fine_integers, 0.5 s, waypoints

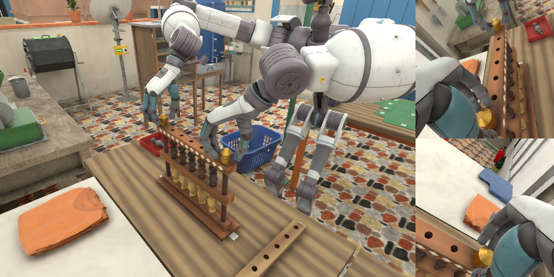R 787 -226 284, -1 -1 -100, 99 -14 -1, 40, tips 22 27 153, 33 88 155, 9 88 155. L 819 72 284, -1 1 -100, -35 94 2, 40, tips 21 -28 153, 34 -89 155, 9 -88 154. Base. Camera 1247 396 623, -65 -59 -49, -67 74 0
78701,-22575,28422,23672,20601,-239,4045,2158,2721,15297,3333,8818,15494,949,8793,15451,81861,7193,28401,5518,-30881,-246,4024,2117,-2778,15279,3398,-8853,15482,890,-8830,15437,0,0,0

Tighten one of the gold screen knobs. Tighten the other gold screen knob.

78737,-22630,28533,16027,27063,18,4058,2130,2714,15299,3334,8811,15497,950,8799,15447,81822,7230,28517,14967,-27646,-33,4055,2136,-2773,15265,3398,-8845,15433,888,-8794,15434,-10,6,-1
